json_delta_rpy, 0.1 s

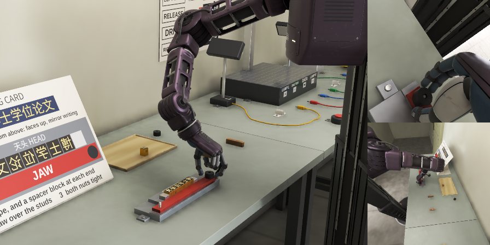R 292 -82 839, 0 0 -100, -96 27 0, 29, tips 13 18 104, 20 60 105, 5 60 105, -8 34 55, -18 33 50. Base. Camera 489 1350 1448, -8 -95 -31, -100 8 3

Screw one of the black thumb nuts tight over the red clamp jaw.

{"arm": {"position": {"x": -0.1, "y": -0.1, "z": 0.4}, "rotation": {"roll": -0.1, "pitch": 0.0, "yaw": 0.2}, "grip": 0.26, "thumb": {"thumb_x": 0.0, "thumb_y": 2.1, "thumb_z": 0.4}, "index": {"index_x": 0.4, "index_y": -1.7, "index_z": 0.0}, "middle": {"middle_x": 0.0, "middle_y": -1.5, "middle_z": 0.1}}}
